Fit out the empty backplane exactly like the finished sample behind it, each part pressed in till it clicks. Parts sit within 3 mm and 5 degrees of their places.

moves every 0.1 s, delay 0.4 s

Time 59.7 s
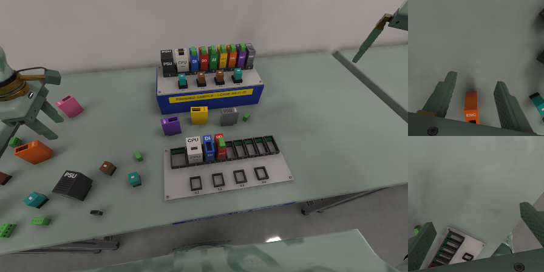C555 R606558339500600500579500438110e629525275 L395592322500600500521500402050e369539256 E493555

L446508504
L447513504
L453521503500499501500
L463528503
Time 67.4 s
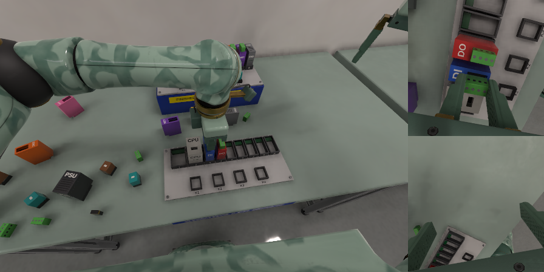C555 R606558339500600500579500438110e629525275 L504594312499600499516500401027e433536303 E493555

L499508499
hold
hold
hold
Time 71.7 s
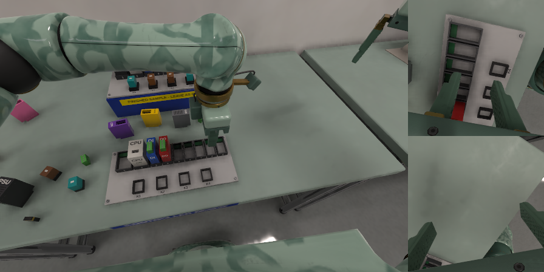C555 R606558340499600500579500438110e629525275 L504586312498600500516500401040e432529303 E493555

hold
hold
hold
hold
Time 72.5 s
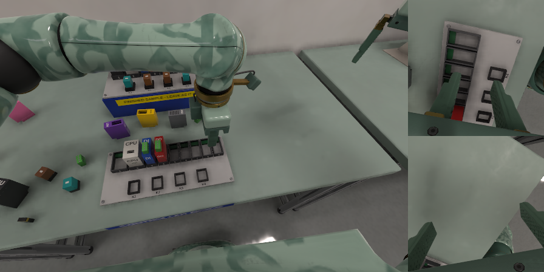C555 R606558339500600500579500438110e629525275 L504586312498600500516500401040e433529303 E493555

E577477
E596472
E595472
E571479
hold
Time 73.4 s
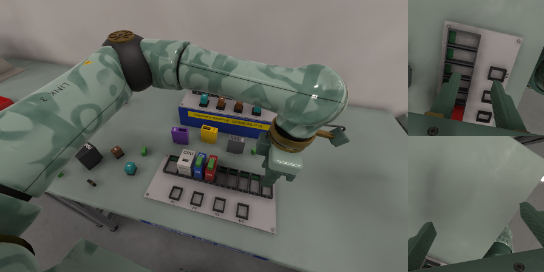C547 R642560279500600500543500410110e634527211 L539589300499600501470500405040e471531324 E520547

hold
L500499500500501500500
L499498503500504500500
L498498508500509500513
L497500517500518500500
L496502525500526499527
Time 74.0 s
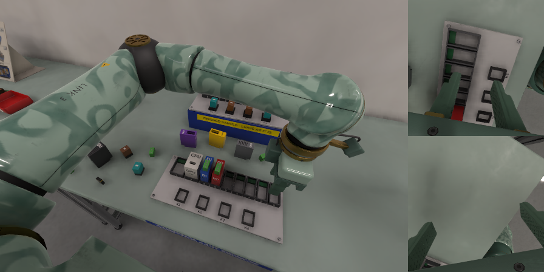C547 R644560273500600500539500408110e633527206 L541589299499600501466500406040e474532325 E522547

L495504530500532499500
L495506532500534500538
L495507532500535500500
L495507533500536500500
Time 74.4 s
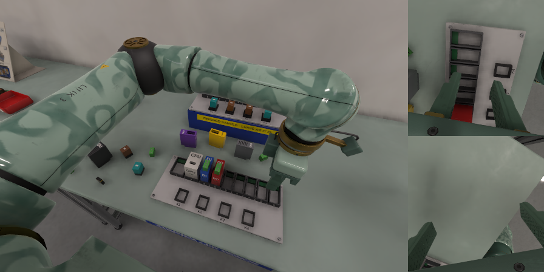C546 R644560273500600500539500408110e633527206 L540588303499600501453500412040e473534325 E522547

L495507533501536499500e493525500
L495508532501535499500
L495509532500535500500
L495508532500535500500
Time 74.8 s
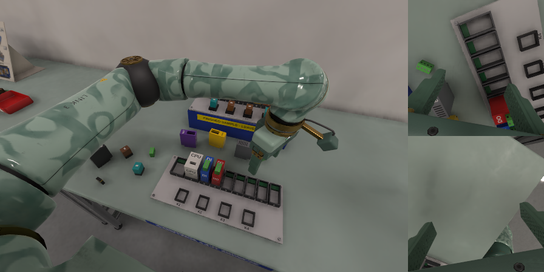C547 R644560273500600500539500408110e633527206 L539591316499600500417500444078e468542327 E522547

L496508530501533500500
L496508527501530499500
L497508517501520500500
L499507508501509500500
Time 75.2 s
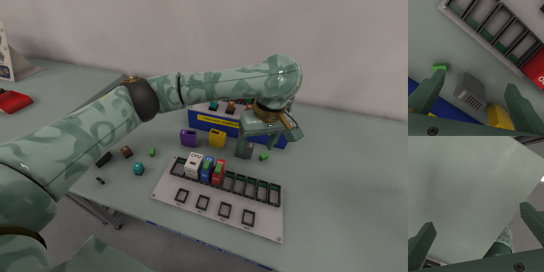C547 R644561273500600500539500408110e633527206 L537594330500600500400500493078e465552327 E522547

hold
L500501500
hold
hold
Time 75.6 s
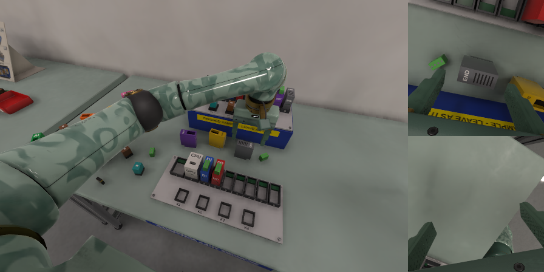C547 R644561273500600500539500408110e633527206 L535598341500600500406500534078e466558326 E522547

L499505498
L499512497
L499519498
L499523499
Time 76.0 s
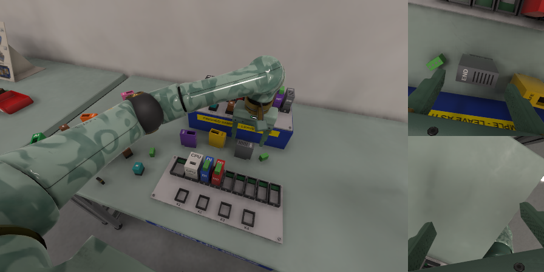C547 R644561273500600500539500408110e633527206 L535599341500600501407500536078e466559325 E522547

L499519499
L499512499500500500460e500512496
L500506500500500500460
L500502500500500500460
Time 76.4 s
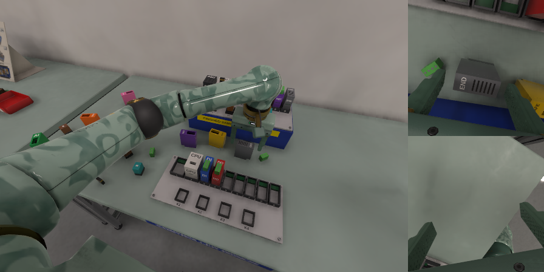C547 R644561273500600500539500408110e633527206 L535605341500600501407500536078e465562325 E522547

L500500500500500500490
L500500499500500500490
L500500499500500500490
L500499500
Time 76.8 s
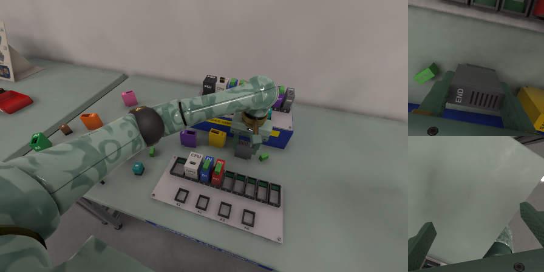C547 R644560273500600500539500408110e633527206 L535610341500600500407500536056e465566323 E522547

L499494500
L499487499500499499500
L500473498500497499500
L502461495500494500500
L506457487500484501500
L510460478500474500500
L512471473500467500500
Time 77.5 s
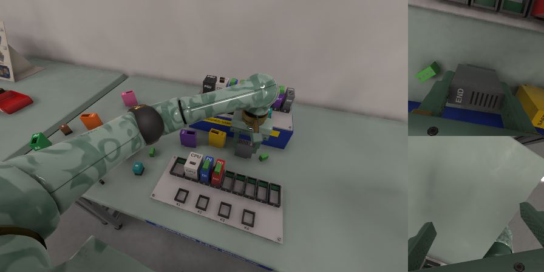C547 R644560273500600500539500408110e633527206 L535607341500600500406500535056e465565323 E522547

L513482470499463500500
L513492469499462500500
L513497469499463500500
L513500469499463500500
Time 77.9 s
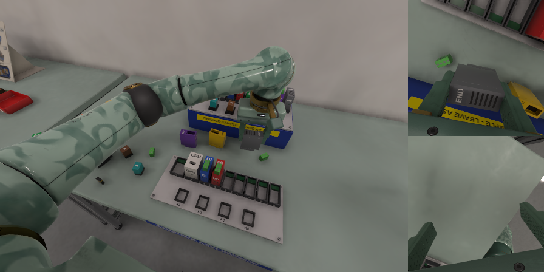C547 R644560273500600500539500408110e633527206 L537591336500600501401500514056e466552327 E522547

L514502469500462500500
L514506469500462500500
L513510470500464500500e515495493
L511519472499467500500
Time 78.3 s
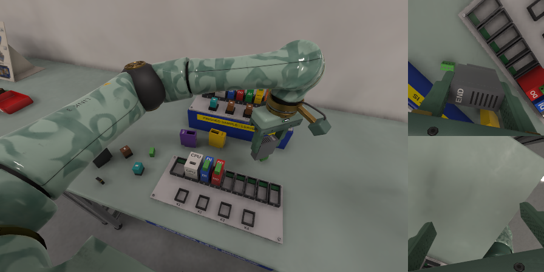C547 R644560273500600500539500408110e633527206 L542587323500600501408500460056e471542326 E522547

L510525476499471500500
L506523486500482499500
L502516494500493499500
L499508498
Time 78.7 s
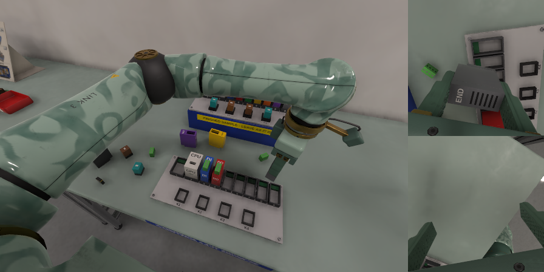C547 R644560273500600500539500408110e633527206 L548590310500600501442501418056e477537324 E522547

L499502500500500500500
hold
hold
L500502499
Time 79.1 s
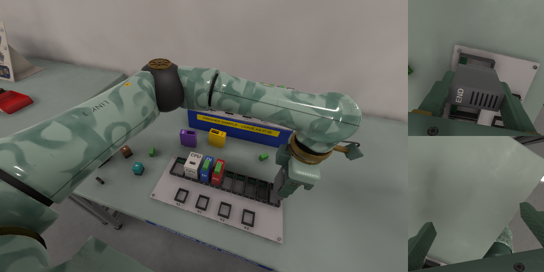C547 R644560273500600500539500408110e633527206 L551599304500600500468500405056e481540322 E522547

L501506499
L500508500
L500507500
L499507500
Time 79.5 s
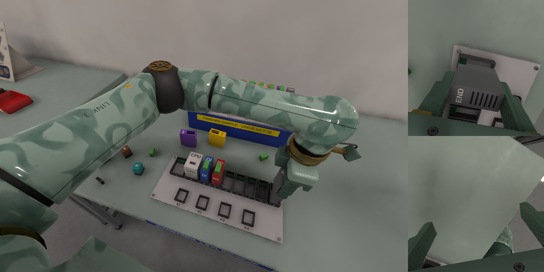C547 R644560273500600500539500408110e633527206 L551600304500600500468500405056e481541322 E522547

L500509500
L500510500
L500510499
L500511499500500499500
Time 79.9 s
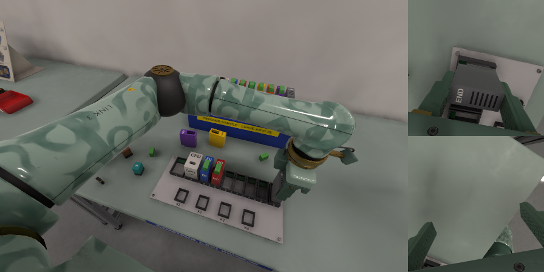C547 R644560273500600500539500408110e633527206 L551603304500600500468500405056e481543321 E522547

L500510500
L500509500
L500507500
hold
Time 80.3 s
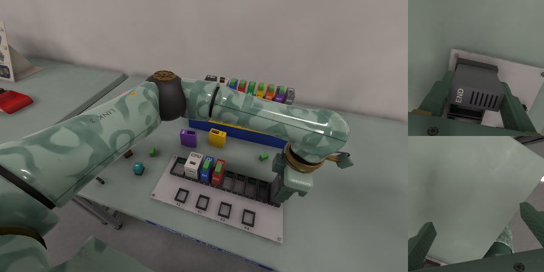C546 R644560273500600500539500408110e633527206 L552606304500600500468500405056e482545321 E522547

hold
L500501499
L500498499
L500497499
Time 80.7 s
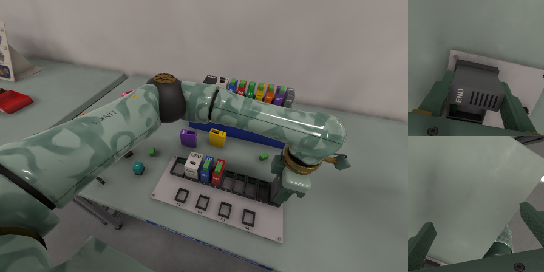C546 R644560273500600500539500408110e633527206 L552608304500600500468500405056e482547321 E522547

hold
hold
hold
L500497499500500500512
hold
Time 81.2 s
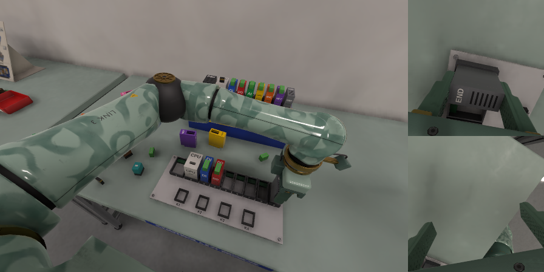C547 R644560273500600500539500408110e633527206 L551608304500600500468500405056e481546321 E522547

hold
hold
L499499501
L499494500
L500486500
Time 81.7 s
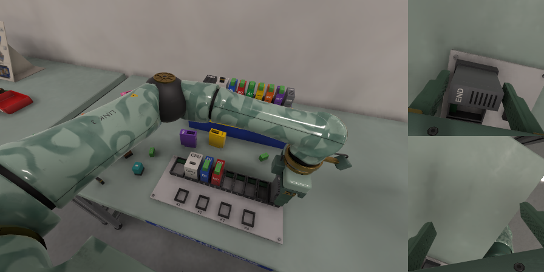C547 R644560273500600500539500408110e633527206 L552607304500600500468500405068e481546321 E522547

L500473500
L497464501
L482466508500504500500
L465474515500508500500
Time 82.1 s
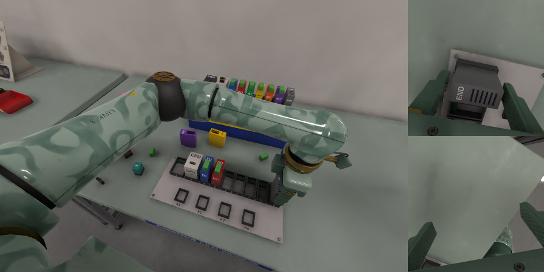C547 R644560273500600500539500408110e633527206 L551606304500600500468500405068e481545321 E522547

L453484521500510500500
L448493523500510501500
L447499524500511501500e447508513
L447501524500511501506
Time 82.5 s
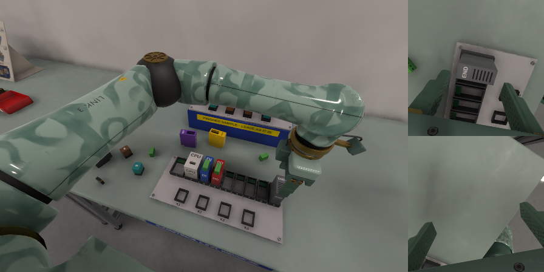C546 R644560273499600500539500408110e633527206 L549594305501600500466500406068e478537323 E522547

L447503524500511501500
L447503524500511501500
L446504524500511501500
L447504523500511501500
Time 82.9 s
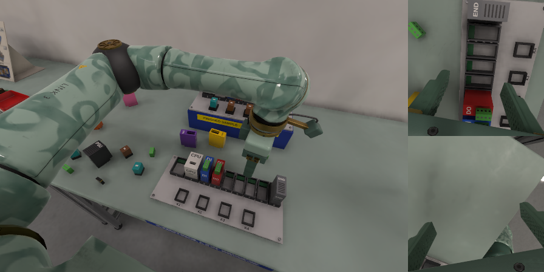C547 R644560273499600500539500408110e633527206 L528589314501600501452501412068e457536330 E522547

L446503524500511501500
L446503524500511501504
L447503524500511501500
L447504524500511501500
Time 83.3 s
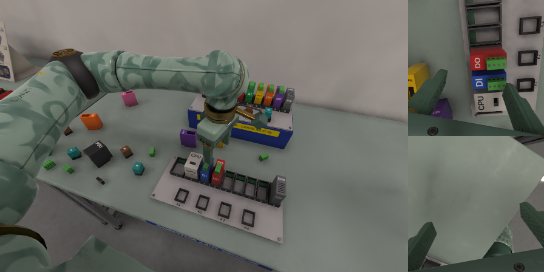C547 R644561273499600500539500408110e633527206 L507590324501600500439501421074e434540331 E522547

L447503523500511501500
L447503523500511501500
L447503523500511501500
L447503524500511501500
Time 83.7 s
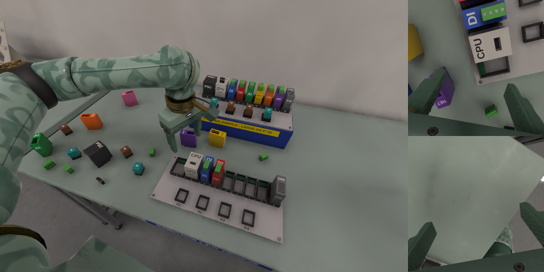C547 R644561273500600500539500408110e633527206 L484592334501600500427501432078e412543325 E522547

L448502524500511500500
L448502523501510500500
L448503523501510501500
L448503523500511501500
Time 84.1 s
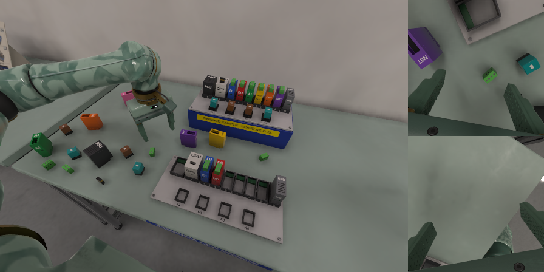C547 R644561273500600500539500408110e633527206 L462593344501600500417500445078e396544315 E522547

L448502523500511500500
L448502523501511500500
L448502523501511501500
L448502523501511501500
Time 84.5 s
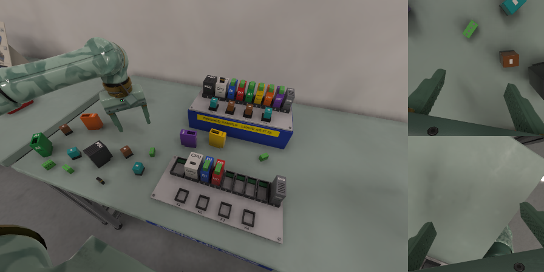C547 R644561273500600500539500408110e633527206 L440594354500600500409500458078e386544306 E522547

L448503524500511500500
L449503524500511500500
L451503523501511501500
L456504520501510501500
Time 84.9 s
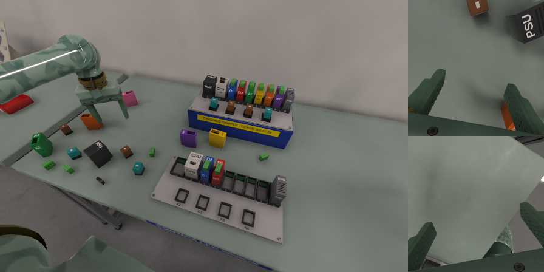C547 R644561273500600500539500408110e633527206 L418595364501600500404500474078e382544302 E522547

L469506514501506501500
L485507507501503501500
L496504503
L500501501
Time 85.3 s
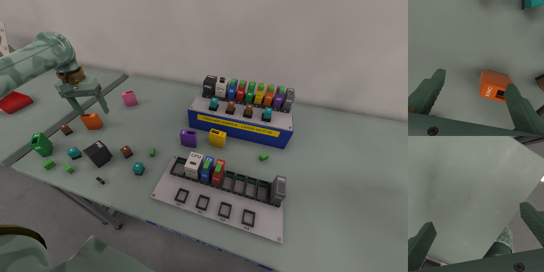C547 R644561273500600500539500408110e633527206 L397596374501600499401501490078e384545303 E522547

hold
hold
L500506498
L500513497500499500500
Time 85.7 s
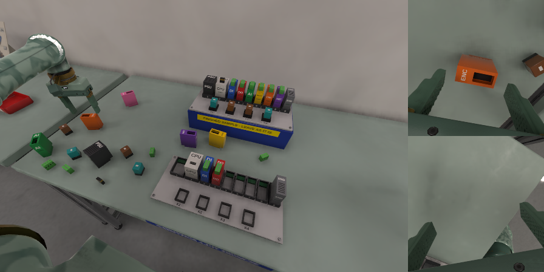C547 R644561273500600500539500408110e633527206 L388599378500600500400500496078e386546306 E522547

L499520498
L500523499
L500519499
L500512499500500500460
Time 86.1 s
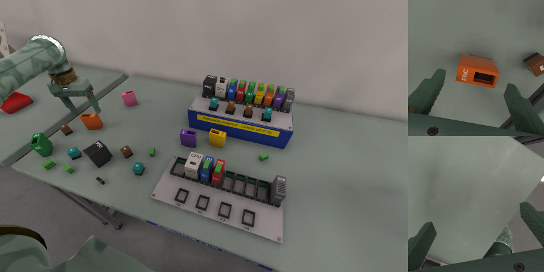C547 R644561273500600500539500408110e633527206 L388600378500600500400500496078e386547305 E522547

L500505500500500500460
L500502500500500500460
L500502500500500500490
L500502500500500500490
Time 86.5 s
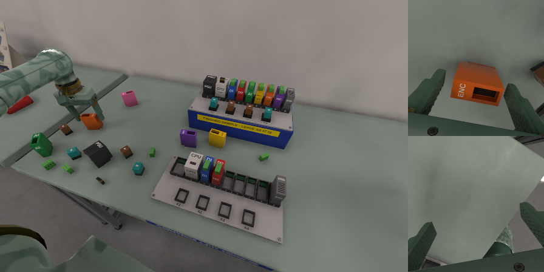C547 R644561273500600500539500408110e633527206 L388608378500600500400500495078e386549305 E522547

L500502500500500500490
L500501500
L500496500
L500488500
L503472498500499500500
L509459495500498500500
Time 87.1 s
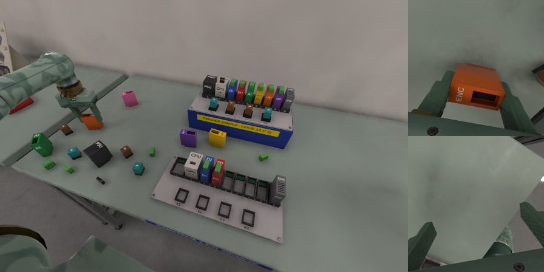C546 R644561274500600500539500408110e633527206 L388610378500600500400500495056e386550306 E522547

L521457490500495500500
L533463485500492500500
L542473480500490499500
L547481477499489499500
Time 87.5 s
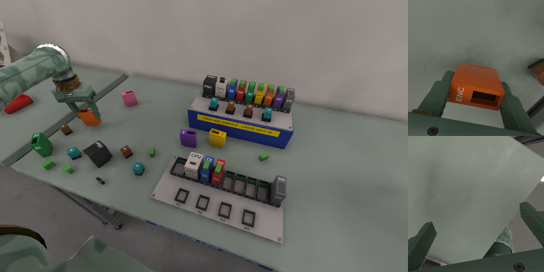C547 R644560273500600500539500408110e633527206 L389602377500600500400500494056e386548305 E522547

L550488477499489499500
L551493476499489499500
L551495476499488499500
L551496476499488500500
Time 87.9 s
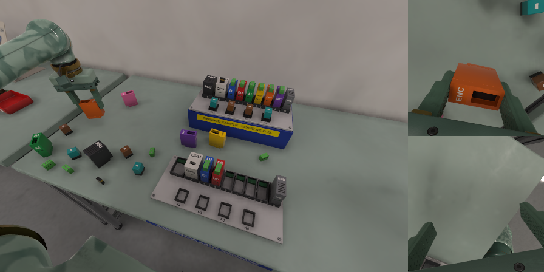C547 R644561273500600500539500408110e633527206 L403588370500600501402500482056e382543302 E522547

L552496476499488500500e509497511
L552496476500488499500
L552496475500488499500
L551497475499488499500
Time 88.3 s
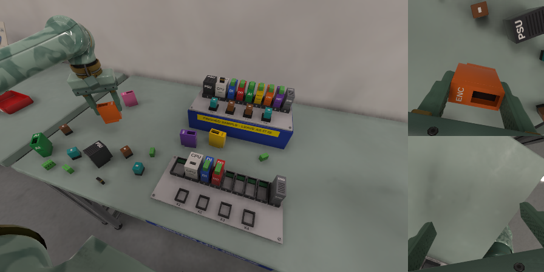C547 R644561273500600500539500408110e633527206 L424585361500600501406500466056e382543302 E522547

L551496476499488500500
L552496476499488500500
L551496476500489499500
L551496475500489499500
